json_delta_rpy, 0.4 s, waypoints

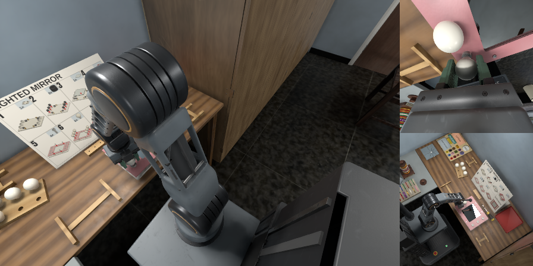R 384 -10 863, -1 0 -100, -27 -96 0, 40. Base. Head -55 53. Camera -17 106 1454, 35 -50 -80, -82 -57 0

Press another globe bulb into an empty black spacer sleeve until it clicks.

{"arm": {"position": {"x": -0.2, "y": -1.0, "z": -3.2}, "grip": 0.36}, "head": {"pan": 0.1, "tilt": 0.0}}
